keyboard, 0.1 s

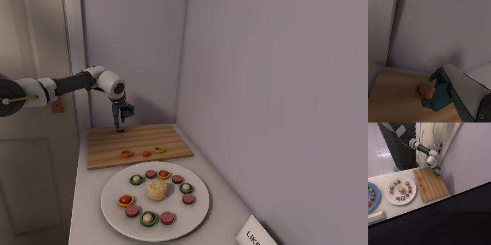R -241 375 813, 0 100 0, 9 0 100, 30, tips 15 16 124, 15 78 125, 6 44 74, -10 40 66, -21 39 59. Base. Camera 432, 4 39 92, 99 -11 0

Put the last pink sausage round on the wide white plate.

> f7 x8 thumb 1 2 0 index 0 -3 0
